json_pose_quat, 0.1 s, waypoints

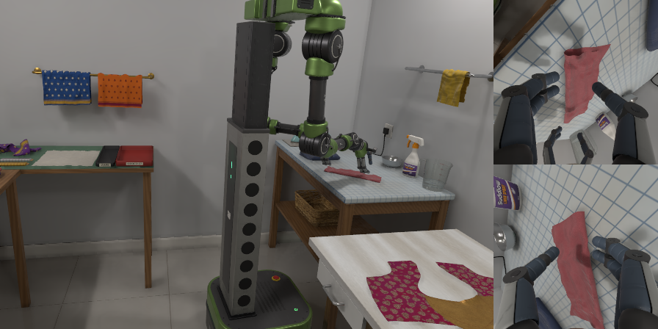R 562 39 930, 55 7 -83, -68 -53 -50, 49, tips 0 -34 145, 12 33 147, -12 33 147. L 417 182 931, 46 17 -87, 63 64 45, 49, tips 0 34 146, 12 -32 147, -12 -32 147. Base. Camera -626 -1540 1478, 30 91 -30, 95 -30 6
{"right": {"position": [0.562, 0.039, 0.930], "rotation": [0.170, -0.842, 0.454, -0.236], "gripper": 0.049, "thumb": [0.000, -0.034, 0.145], "index": [0.012, 0.033, 0.147], "middle": [-0.012, 0.033, 0.147]}, "left": {"position": [0.417, 0.182, 0.931], "rotation": [0.182, 0.389, 0.886, 0.173], "gripper": 0.049, "thumb": [0.000, 0.034, 0.146], "index": [0.012, -0.032, 0.147], "middle": [-0.012, -0.032, 0.147]}, "base": [0.000, 0.000, 0.000]}

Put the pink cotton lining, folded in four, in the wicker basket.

{"right": {"position": [0.562, 0.039, 0.934], "rotation": [0.168, -0.840, 0.459, -0.237], "gripper": 0.050, "index": [0.012, 0.032, 0.147]}, "left": {"position": [0.417, 0.182, 0.935], "rotation": [0.180, 0.389, 0.887, 0.170], "thumb": [0.000, 0.033, 0.146]}}
